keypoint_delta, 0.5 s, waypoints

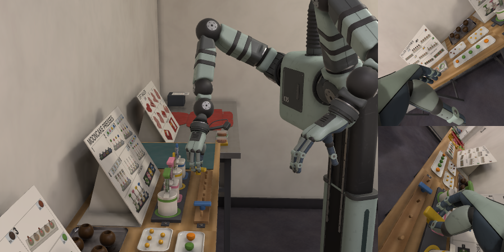R 23 531 1420, 1 100 0, -35 0 -94, 15, tips 12 25 104, 20 52 106, 5 53 105, -8 34 49. L 271 352 954, 0 100 0, 97 0 25, 81, tips 13 10 103, 18 -89 104, 3 -89 105, -11 -90 102. Base. Camera 625, 0 26 96, 100 2 0

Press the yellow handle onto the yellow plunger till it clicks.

R477458519500499483498499518t502517495i498490497m500494497r500501499 L500500500 B500500500
